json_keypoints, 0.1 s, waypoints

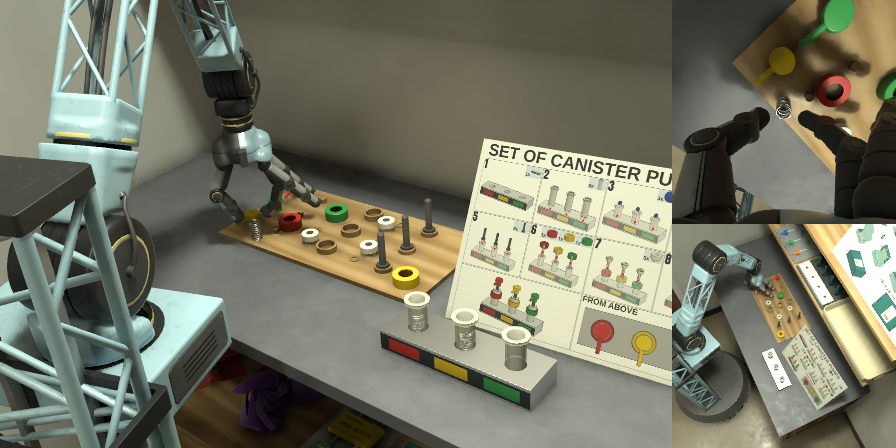R 611 79 925, 0 -1 -100, 52 -85 1, 35, tips 0 -30 176, 30 119 162, 0 28 178, -30 123 159. Camera -602 -660 1637, 80 37 -48, 37 -92 -10
{"arm": {"points": [611.2, 79.9, 1044.6, 596.9, 102.2, 924.4, 625.5, 55.3, 924.9], "thumb": [0.0, -30.1, 175.5], "index": [30.3, 118.7, 162.2], "middle": [0.0, 28.0, 177.9], "ring": [-30.3, 122.9, 158.7]}}

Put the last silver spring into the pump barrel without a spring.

{"arm": {"points": [609.8, 80.9, 1033.0, 595.8, 101.3, 912.5, 624.7, 54.8, 913.7], "thumb": [0.0, -29.8, 175.5], "index": [30.3, 124.3, 156.5], "middle": [0.0, 27.6, 177.8], "ring": [-30.3, 124.8, 156.4]}}
